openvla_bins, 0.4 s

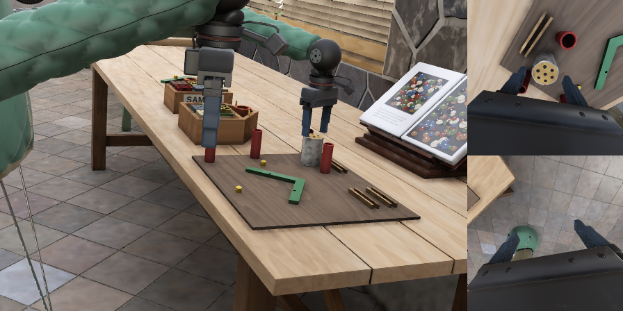R -33 -41 897, -9 95 30, -1 30 -95, 110. L 225 -71 1692, -9 95 30, -70 16 -70, 72. Camera 1310, 9 -95 -30

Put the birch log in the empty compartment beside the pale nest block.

128 128 128 128 128 128 255 127 137 132 128 128 128 168
